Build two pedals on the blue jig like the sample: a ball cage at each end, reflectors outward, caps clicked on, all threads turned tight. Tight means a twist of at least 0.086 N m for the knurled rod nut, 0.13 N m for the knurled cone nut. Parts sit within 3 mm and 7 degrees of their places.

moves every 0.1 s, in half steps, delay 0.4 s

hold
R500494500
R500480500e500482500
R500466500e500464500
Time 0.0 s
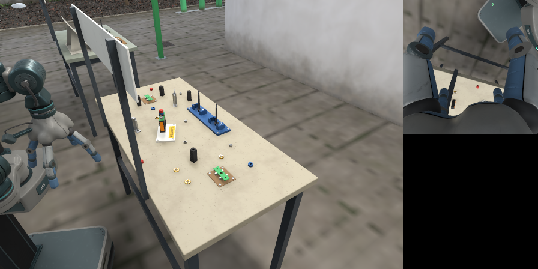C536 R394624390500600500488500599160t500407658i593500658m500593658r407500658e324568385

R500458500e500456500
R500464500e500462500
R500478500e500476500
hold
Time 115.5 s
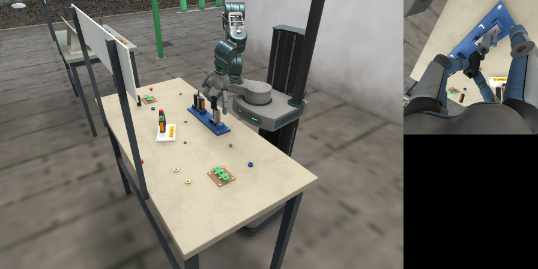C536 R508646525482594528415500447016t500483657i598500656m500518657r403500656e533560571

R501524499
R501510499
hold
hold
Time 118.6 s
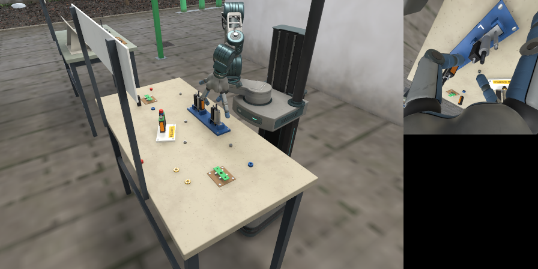C536 R506645527482595526416499445042t500470657i623500639m500531657r377500638e532559573

R399490553496460496500
R397498552494458494500
R399502551494454494500
R400506552496454493500
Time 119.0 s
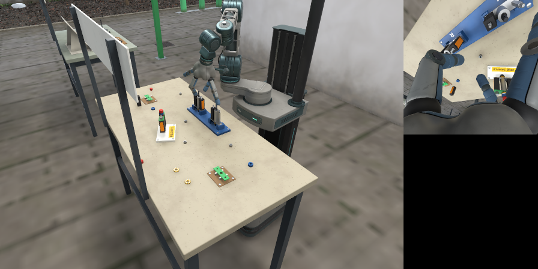C536 R487638536481597518431500428042t500470658i624500638m500531657r376500638e532559582

R402508551496454493500
R400512549496452493500
R400514549497452491500
R402516551497454491500
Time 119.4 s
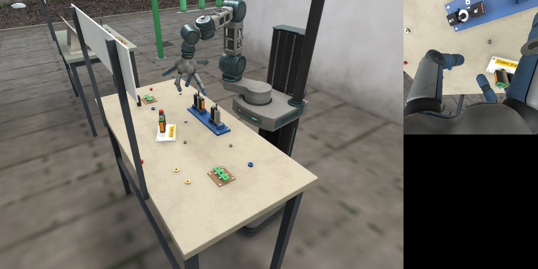C536 R468638546483598510454501411042t500470658i624500638m500531657r376500638e533559583

R400518549497454491500e414534503
R400522552500456492500
R399524553500458492500
R397528549502460493500
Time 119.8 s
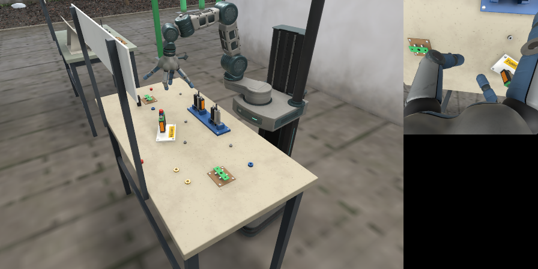C536 R448640556488599502487501401042t500470658i624500638m500531657r376500638e523561581

R397530549503462494500
R402532548501468496500
R407536545501474496500
R422538540501484499500
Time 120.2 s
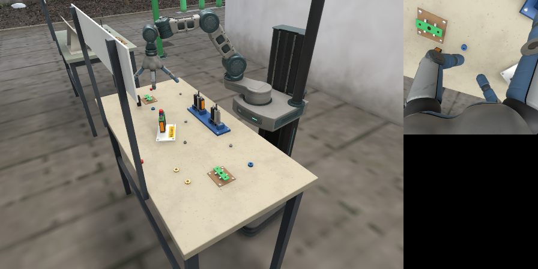C536 R426644567496600499519500402042t500470658i624500638m500531657r376500638e502569581

R439536529
R462530518
R479524510501500501500
R490514504
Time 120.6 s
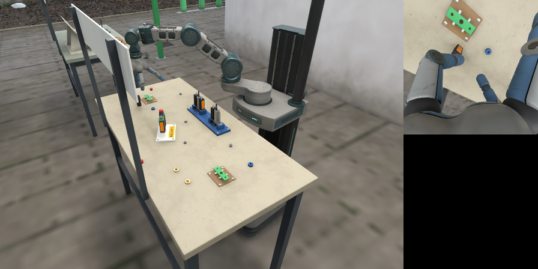C536 R406651577501600499541499409042t500470658i624500638m500531657r376500638e480585580

hold
hold
hold
R499512499
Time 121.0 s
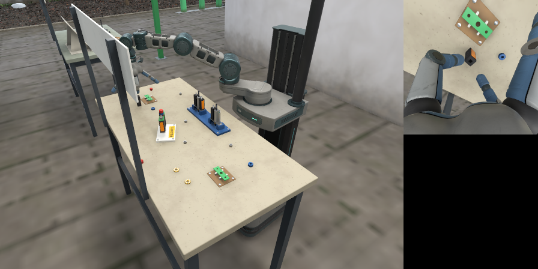C536 R399657581501600500542500409042t500470658i624500638m500531657r376500638e471596579

R501528499500502500500
R501542499
R501548499
R500540500
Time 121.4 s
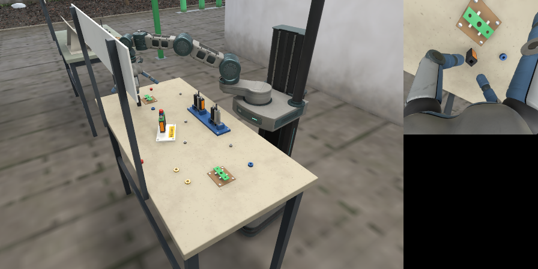C536 R399657581500600500542500409042t500470658i624500638m500531657r376500638e471596579

R500526500
R500512500
hold
R500500500
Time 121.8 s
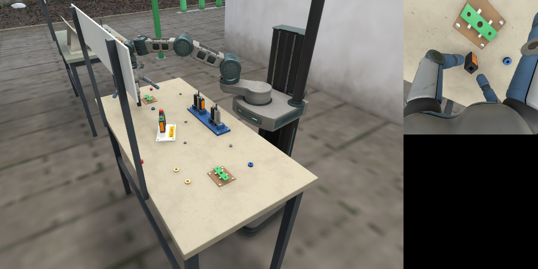C536 R399666580500600500541500409042t500470658i624500638m500531657r376500638e471597579

hold
Rt500506500m500496501
hold
Rt500506499m500496500
Rt500506500m500494500
Rt500506500m500494500
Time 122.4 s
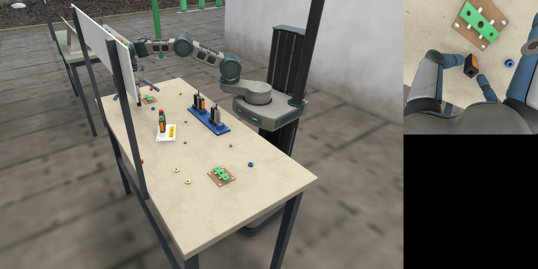C536 R399669580500600500541500409042t500470658i624500638m500531657r376500638e471598580

Rt500505500
Rt500506500m500494500
Rt500506500m500494500
Rt500503500m500494500
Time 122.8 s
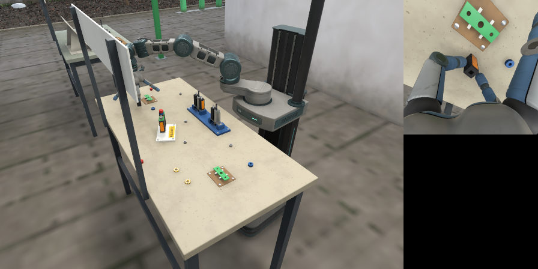C536 R399669580500600500541500409031t500477657i624500638m500526658r376500638e471598580

Rt500504497i499500501m500493496r501500501
Rt500508494i495500505m500486492r504500504
Rt500513493i493500506m500481489r507500506
Rt500512494m500482490r507500506
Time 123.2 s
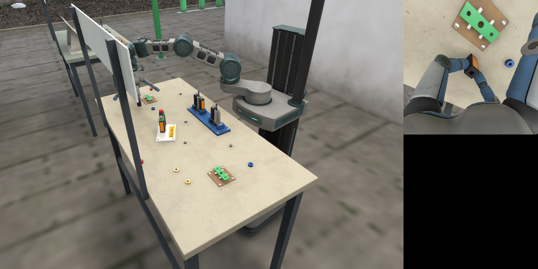C536 R399669580500600500541500409019t500483658i624500638m500521658r376500638e471598580

Ri493500505r507500506
Ri493500505r507500505
Ri493500505r507500505
Ri493500505r507500505
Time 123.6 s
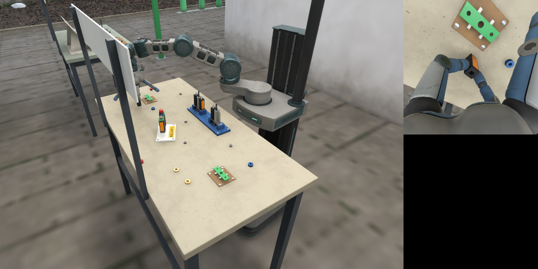C536 R399669580500600500541500409016t500484657i621500641m500519657r379500641e471598580

R500496500i493500505r507500505
R501484499i493500504r507500504
R507470496500502500500i493500504r503500502e508490503
R527454485500506500500
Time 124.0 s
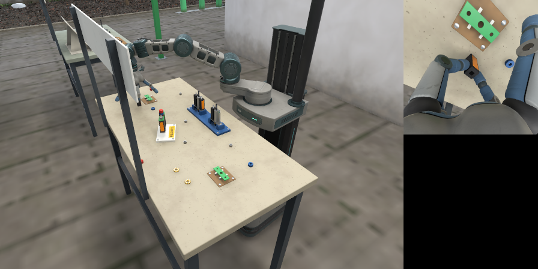C536 R399669580500600500541500409016t500484657i613500647m500519657r387500648e471598580

R550444474500512500500i494500503r502500501
R571442459500520500500i495500503r501500500
R586446451500526500500
R594454448499532499500i497500501r502500501
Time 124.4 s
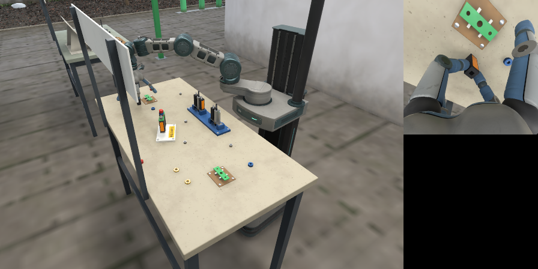C536 R400664580500600500540500408016t500484657i604500653m500519657r395500652e474594580

R596458446499536499500i499500500r504500502
R596462446500538497500
R594466445500540497500
R593470446499542499500r503500501e572466503
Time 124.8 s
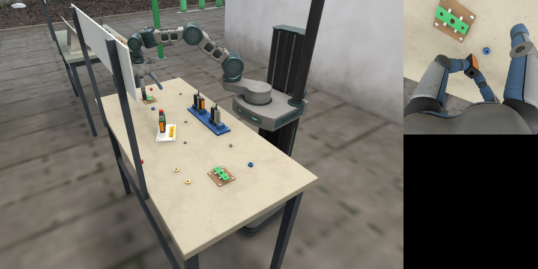C536 R413654572499600500528501404016t500484657i599500655m500519657r396500653e485581579

R593472446499542499500
R594472448499544496500i499500500r503500501
R593474446499544496500
R593476446500544497500
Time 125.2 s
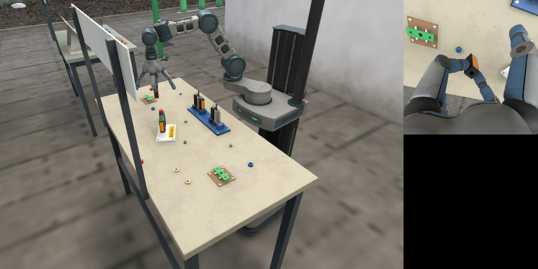C536 R434646560499600501500501400016t500484657i598500656m500519657r399500654e503568578

R594476445499542499500
R594478445499542499500
R594480445500542497500
R596480444500540497500
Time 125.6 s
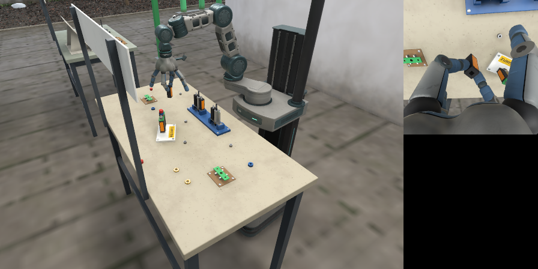C536 R454640549499600500468500405016t500484657i597500656m500519657r402500655e518562579

R599482444500538497500
R600484442499536499500
R600486442499532499500
R597490442500528497500
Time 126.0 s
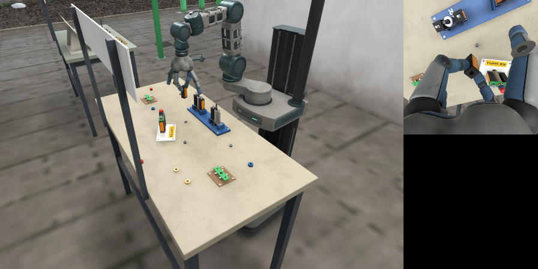C536 R474635538499600500440500420016t500484657i597500656m500519657r403500656e530559582

R591494445500522497500
R579500455500512497500
R564506463
R541512474
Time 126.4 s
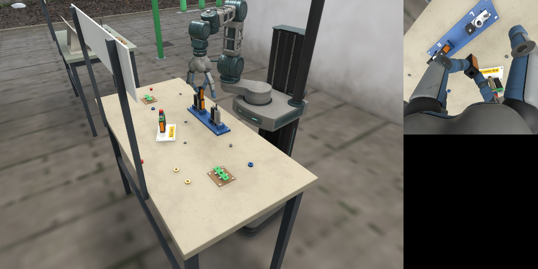C536 R495632526499600500421499439016t500484657i597500656m500519657r403500656e535559585

R523514483499500499500
R510508493
hold
R500500500
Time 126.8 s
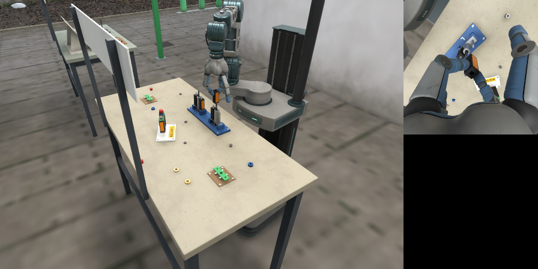C536 R512632516499600501415500447016t500484657i597500656m500519657r403500656e532560585

hold
R500502500
R500514500
R501526501500502500500
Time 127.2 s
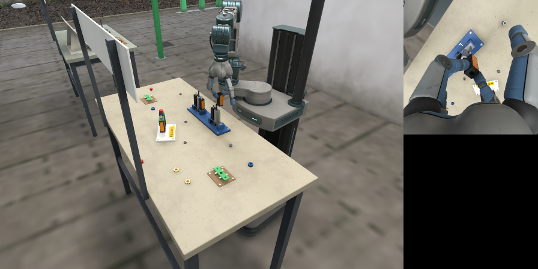C536 R515634514500600500415500447016t500484657i597500656m500519657r403500656e531560583

R501528501
R500526503500502500500
R500522500
R500520500
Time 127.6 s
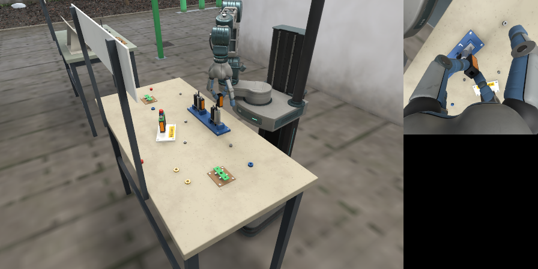C536 R515636514500600500415500448016t500484657i597500656m500519657r403500656e531560583

R500520500
R500526500
R500540500
R500554500
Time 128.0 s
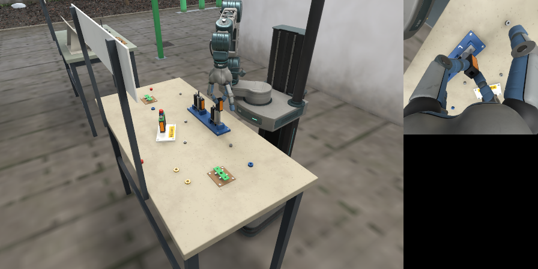C536 R515641514500600500414500449016t500484657i597500656m500519657r403500656e531559583

R501558501
R501554501
R500540500
R500526500
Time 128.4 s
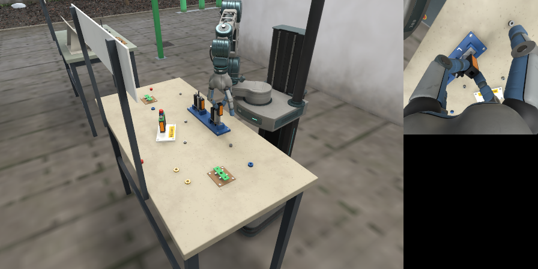C536 R515649514500600500414500449016t500484657i597500656m500519657r403500656e531559581

R500512500
hold
hold
Rt500508496m500486493
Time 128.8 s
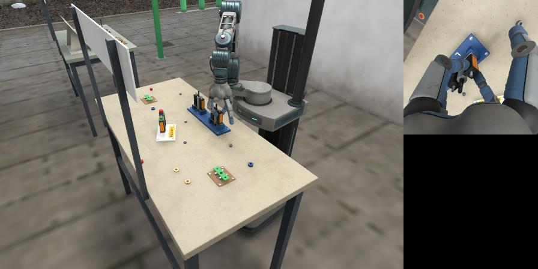C536 R515660514500600500414500449016t500484657i597500656m500519657r403500656e529559575

Rt500503499m500495498
Rt500499500m500501500
Rt500497500m500503500
Rt500495500m500505500
Rt500491500i512500494m500508500r488500493
Ri515500492m500505500r485500492
Ri519500489r481500488
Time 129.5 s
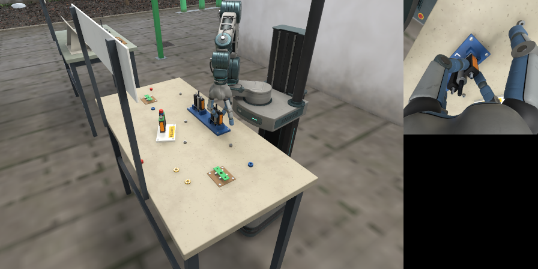C536 R515660514500600500414500449019t500482657i597500656m500520657r403500656e529559575

R500496500t500495500i514500490m500504500r484500489
R500484500i512500491m500504500r488500491
R500468500i509500493r492500494
R500452500i506500495r495500496
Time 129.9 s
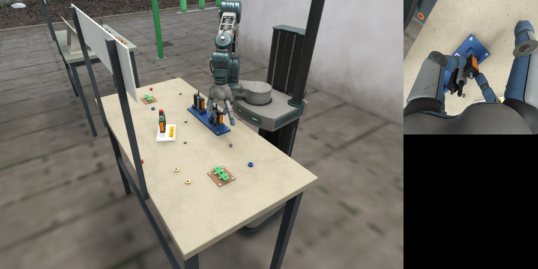C536 R515660514500600500414500449033t500474657i607500650m500526657r392500650e529559575

R500448494
R500456472
R500470442
R499486409
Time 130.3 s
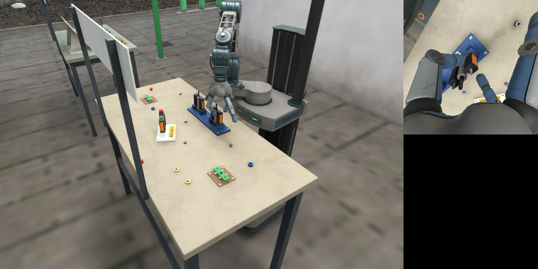C536 R515655514500600500414500449041t500470657i622500640m500530657r378500640e530559577

R498498385
R498508374500498500500
R498514371
R497520370
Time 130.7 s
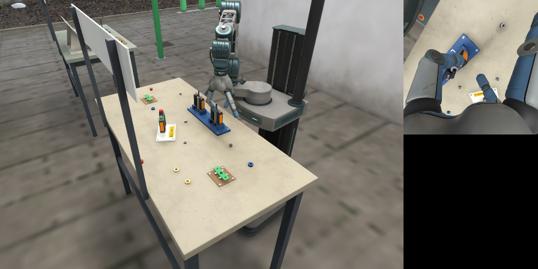C536 R515646503500600500414500449041t500470657i624500638m500530657r376500638e528559570

R497524370
R498528371
R498532374
R499536378
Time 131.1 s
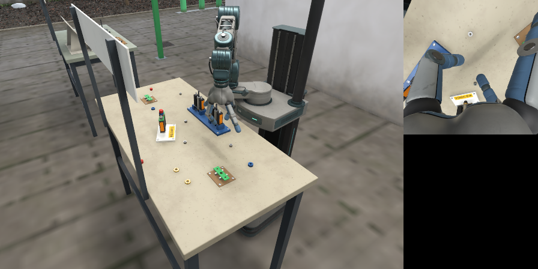C536 R514648479500600501415501448042t500470657i624500638m500530657r376500638e525560549

R498540385497498500500
R497540405e497550417
R498538429
R498532458
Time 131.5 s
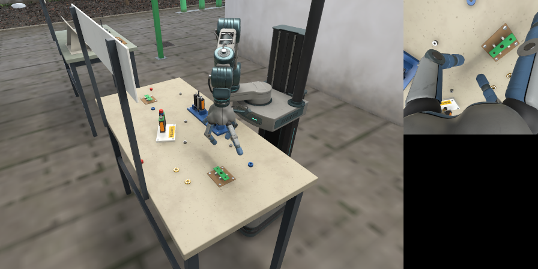C536 R514655451500600501415501448042t500470657i624500638m500530657r376500638e523567522

R499526479
R499516493
R499504499499500501500
hold
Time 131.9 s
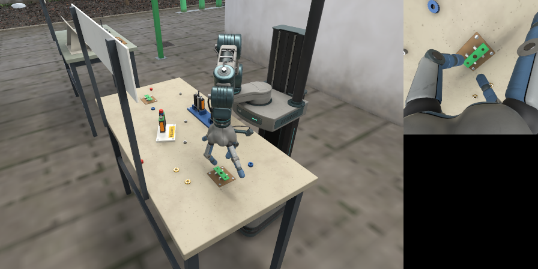C536 R513663433501600501415501447042t500470657i624500638m500530657r376500638e523577502

hold
R500514503
R500530503
R501544501
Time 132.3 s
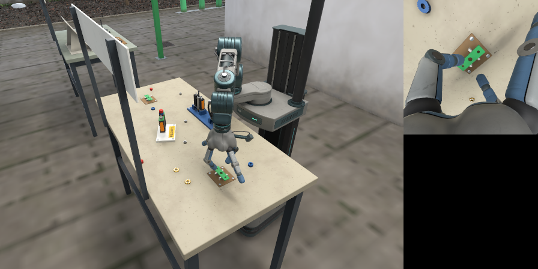C536 R513665431500600500415500447042t500470657i624500638m500530657r376500638e523579499

R500550500
R500542500
R500528500
R501514501
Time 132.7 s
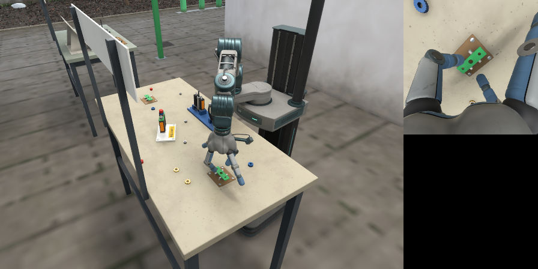C536 R513670432500600500415500447042t500470657i624500638m500530657r376500638e523580499

hold
hold
hold
Rt500504500m500495500
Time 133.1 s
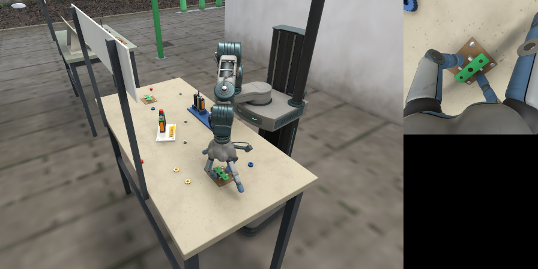C536 R513678432500600500415500447042t500470657i624500638m500530657r376500638e523583497

hold
Rt500504500
Rt500504500m500495500
Rt500504500m500495500
Rt500504500m500495500
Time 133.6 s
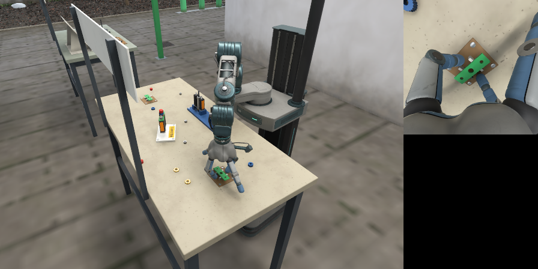C536 R513678432500600500415500447038t500472657i624500638m500529657r376500638e523583497

Rt500504500m500495500
Rt500504500m500495500
Rt500504500m500495500
Rt500501500m500498499
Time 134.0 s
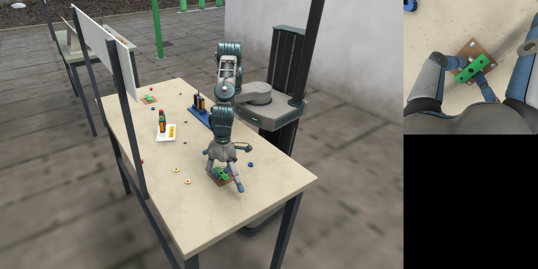C536 R513678432500600500415500447027t500477657i624500638m500523657r376500638e523583497

Rt500504498i499500501m500492496r501500501
Rt500508495i495500504m500486492r505500505
Rt500510495i493500506m500485492r507500506
Ri493500506r507500506
Ri493500505r507500506
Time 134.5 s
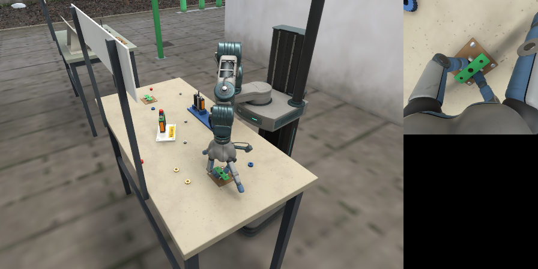C536 R513678432500600500415500447021t500480658i624500638m500520658r376500638e523583497

Ri493500505r507500505
Ri493500505r507500505
R500496500i493500505
R500486500i493500505r506500504
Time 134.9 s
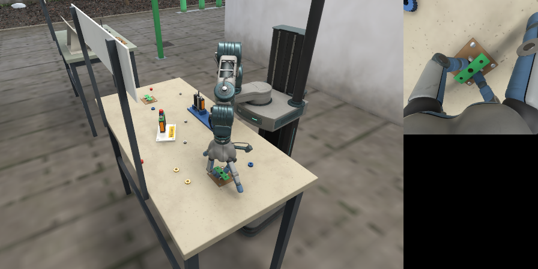C536 R513678432500600500415500447019t500480657i618500643m500518657r382500643e523583497

R499472504i493500504r506500504
R500458523
R499450545
R497444575i497500502r501500500
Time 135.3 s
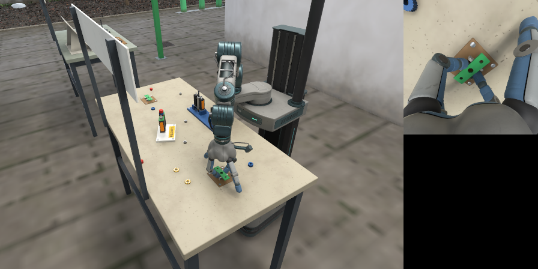C536 R513677432500600500415500447019t500481657i609500650m500518657r390500649e523582497

R496442596i496500502
R495444610
R497450615i499500500r503500502
R498454616i498500500r505500503
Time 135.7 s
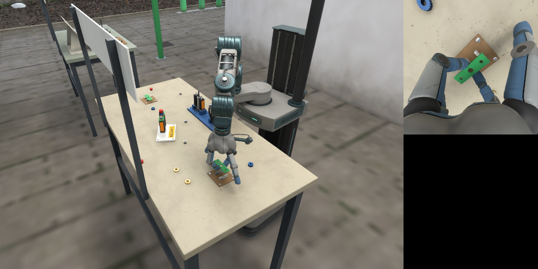C536 R513670436500600500415500447019t500481657i603500653m500518657r395500653e523578503

R497456617
R495458619i497500501r501500500
R497460620
R498464619m500485493r500500499
